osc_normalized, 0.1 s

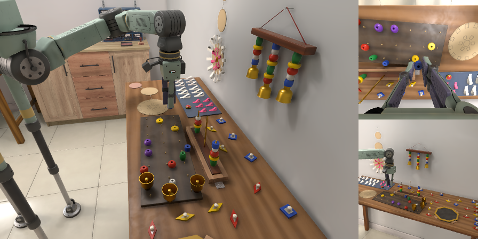R 670 -99 123, 0 0 -100, -1 100 0, 19. Base. Camera 564 -737 468, 18 82 -54, 98 -21 1

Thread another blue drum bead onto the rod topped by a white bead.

[0.095, -0.068, 0.057, 0.000, 0.000, 0.000, 0.73, 0.000, 0.000, 0.000]
